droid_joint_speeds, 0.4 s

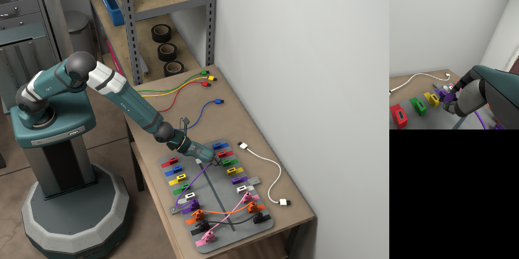R joints -50 42 95 -16 30, 498 564 99, 4 52 -86, 87 40 28, 11, tips 16 28 124, 15 63 125, 6 45 62. Torso joints 563. Base. Camera 1371 123 1434, -60 24 -76, 38 92 0

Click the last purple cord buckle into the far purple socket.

[-0.03, 0.01, -0.24, 0.32, -0.71, 1.00, 0.000, 0.000, 0.000, 0.000, 0.000, 0.000, 0.000, 0.000, 0.000, 0.000, 0.000, 0.000, 0.000]
